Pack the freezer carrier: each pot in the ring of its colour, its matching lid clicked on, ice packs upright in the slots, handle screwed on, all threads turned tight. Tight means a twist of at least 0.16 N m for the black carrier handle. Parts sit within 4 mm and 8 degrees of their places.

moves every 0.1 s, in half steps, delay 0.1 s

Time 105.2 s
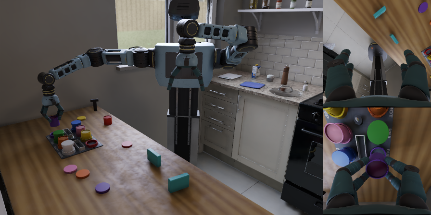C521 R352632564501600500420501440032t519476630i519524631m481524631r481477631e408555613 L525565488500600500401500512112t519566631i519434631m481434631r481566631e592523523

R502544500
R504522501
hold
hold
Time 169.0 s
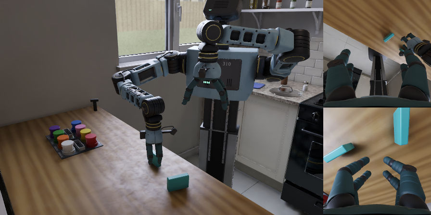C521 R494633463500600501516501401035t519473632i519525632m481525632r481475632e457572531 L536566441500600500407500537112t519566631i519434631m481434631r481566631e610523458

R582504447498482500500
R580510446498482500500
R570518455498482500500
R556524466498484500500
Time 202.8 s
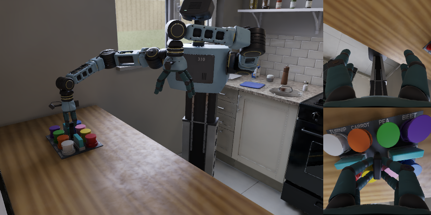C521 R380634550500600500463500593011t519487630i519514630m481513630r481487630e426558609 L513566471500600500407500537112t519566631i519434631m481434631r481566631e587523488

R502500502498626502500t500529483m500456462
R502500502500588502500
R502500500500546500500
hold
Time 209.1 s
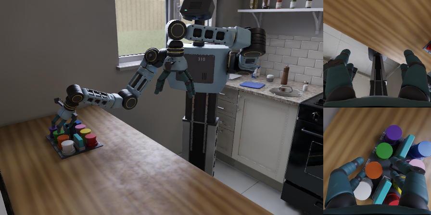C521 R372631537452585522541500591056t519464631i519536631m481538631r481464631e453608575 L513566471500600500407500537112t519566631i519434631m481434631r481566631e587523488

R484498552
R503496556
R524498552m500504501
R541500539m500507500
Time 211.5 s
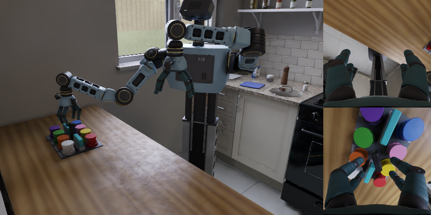C521 R380627551500600499550501587056t519464631i519536631m481537631r481464631e452599558 L513566471500600500407500537112t519566631i519434631m481434631r481566631e587523487

R502532500502474500500t500505500i500495500m500495500r500505500
R504538503502464500500
R504528503500464500500t500505500i500495500m500495500r500505500
R504516503500476500500t500505500i500495500m500495500r500505500
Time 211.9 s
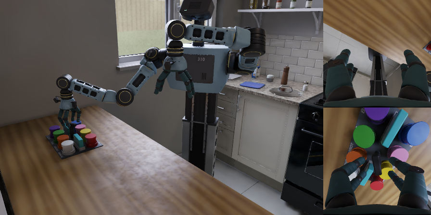C521 R380632551500600501538500592049t519468631i519533631m481533631r481467631e453601560 L513566471500600500407500537112t519566631i519434631m481434631r481566631e587523487

Ri500495500m500495500r500505500
R504500501500496502500t500505500i500495500m500495500r500505500
Rt500504500i500495500m500495500r500505500
R502498500t500504500i500495500m500494500r500506500
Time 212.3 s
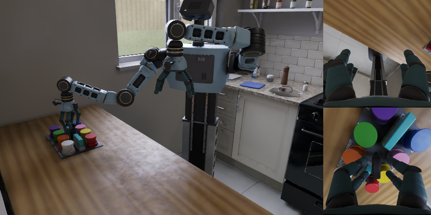C521 R380634551500600501528500596039t519473631i519528631m481528631r481472631e453602561 L513566471500600500407500537112t519566631i519434631m481434631r481566631e587523487

Rt500504500i500495500m500494500r500506500
Rt500504500i500495500m500494500r500506500
Rt500504500i500496500m500494500r500506500
Rt500504500i500495500m500494500r500506500
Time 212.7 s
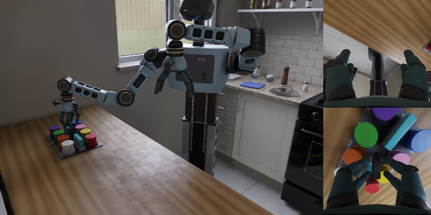C521 R380634551499600500528500596028t519478631i519522631m481522631r481478631e453602561 L513566471500600500407500537112t519566631i519434631m481434631r481566631e587523487

Rt500504500i500496500m500494500r500506500
Rt500504500i500496500m500494500r500506500
R504498501500502500500t500504501i500496501m500494500r500501500
R504498503500504500500t500504500i500496500m500499499
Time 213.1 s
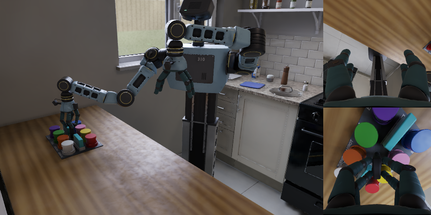C521 R380634551499600500528500596019t519483631i519517631m481516631r481484632e453602561 L513566471500600500407500537112t519566631i519434631m481434631r481566631e587523487

R504498503500506500500t500499500i500495500
R504498501500506500500t500507498i500491497m500489496r500511496
Rt500520491i500473486m500470485r500530485
Rt500531482i500460470m500457469r500543469
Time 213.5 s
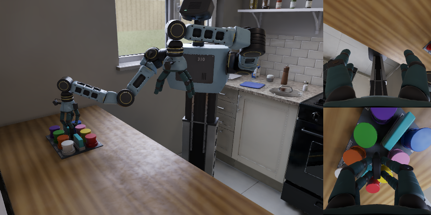C521 R380634551499600500530500595015t519483631i519514631m481515631r481484632e453602561 L513566471500600500407500537112t519566631i519434631m481434631r481566631e587523487

Rt500533478i500456463m500454462r500546462
Rt500532479
Rt500525486i500464475m500462474r500537475
Rt500509497i500486494m500486494r500514494
R502492500t500499500i500501500m500501500r500499500
R502482500500498500500t500497500i500503500m500503500r500497500
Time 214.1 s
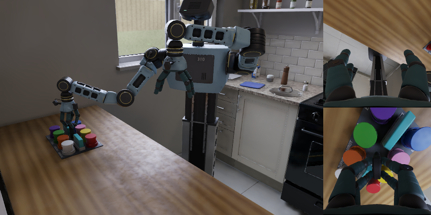C521 R380634551500600501531500595012t519486630i519513631m481513631r481486631e453602561 L513566471500600500407500537112t519566631i519434631m481434631r481566631e587523487

R504470501500496500500t500495500i500505500m500505500r500495500
R504462501t500484500i500516499m500516499r500484499
R504464501500496502500t500487501r500486500e495486485
R502476502500496500500i500511500m500511500r500490500e497486483
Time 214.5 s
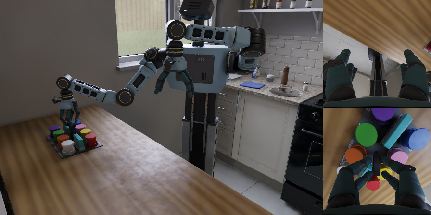C521 R381630550500600501529499596025t519479631i519520631m481520631r481480631e452601561 L513566471500600500407500537112t519566631i519434631m481434631r481566631e587523487

R502488500i500504500m500504500
Rr500499500
R504498501
hold
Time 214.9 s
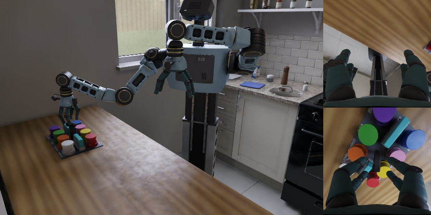C521 R380627550500600501528499596044t519470631i519530631m481530631r481470631e452599558 L513566471500600500407500537112t519566631i519434631m481434631r481566631e587523488

R504500503t499506500i500495500m500495500r500505500
R504514503500502502500
R504530503498504502500t500506500m500495500r500505500
R504534501498506500500t500506500i500495500m500495500r500505500
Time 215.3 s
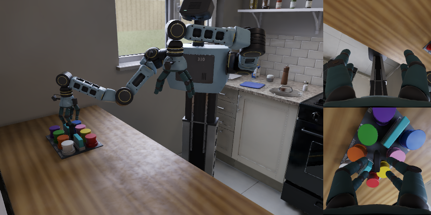C521 R380628551500600501528500596038t518474631i519527631m481527631r481473631e452599559 L513566471500600500407500537112t519566631i519434631m481434631r481566631e587523487

R502528500498506500500t500506500i500495500m500495500r500505500
R502516500t500506500i500495500m500495500r500505500
Rt500506500i500495500m500495500r500505500
Rt500506500i500495500m500495500r500505500
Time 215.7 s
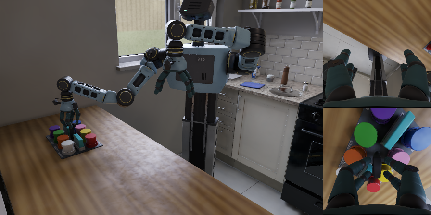C521 R380634550500600500531500595025t518481631i519522631m481522631r481478631e454601559 L513566471500600500407500537112t519566631i519434631m481434631r481566631e587523488

Rt500506500i500495500m500495500r500505500
Rt500501499i500495500m500495500r500505500
R504498503500508500500t500500499i500495500m500495500r500505500
R504498503500546500500i500501500m500501500r500505500
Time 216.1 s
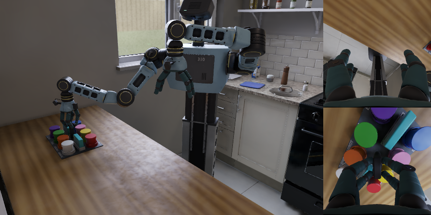C521 R380634550500600500531501595016t519485632i519517631m481517631r481484631e454601559 L513566471500600500407500537112t519566631i519434631m481434631r481566631e587523487

R504498503500588500500t500508497i500492497m500491497r500509497
R502496500500618500500t500522490i500473485m500472485r500527485
R502498502500624500500t500532481i500459471m500458470r500540470e510454439
R504496503502606500500t500533478i500456465m500455464r500544464e511444433
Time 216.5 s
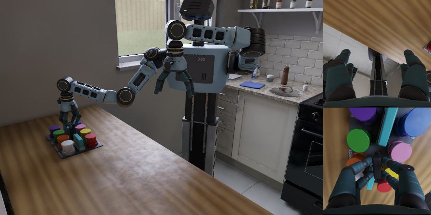C521 R380634550500600499569501573013t518486631i519514630m481515631r481486631e455598555 L513566471500600500407500537112t519566631i519434631m481434631r481566631e587523488

R504496503502580500500t500532479i500457466r500542465e508442440
R504496501502556500500r500542466e504452458
R504494503500540500500e502462470
R504494503500528500500i500459467r500541467
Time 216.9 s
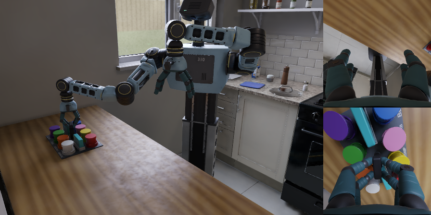C521 R380634550500600500597500526011t518486630i519512630m481515631r481488630e456589545 L513566471501600500407500537112t519566631i519434631m481434631r481566631e587523488

R504496501500520500500i500460469r500540468e501478486
R504496501502514500500
Rt502535479i500461469m500453463r500538469
hold
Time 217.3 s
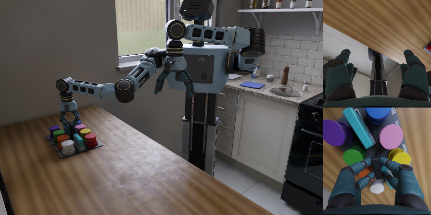C521 R380634550500600500599500516011t517484631i519511629m481517631r481490630e456585542 L512566471500600500407500537112t519566631i519434631m481434631r481566631e587523488

R504496503500508502500
hold
hold
R504494503500494500500t502528486i500469479m500461475r500531479
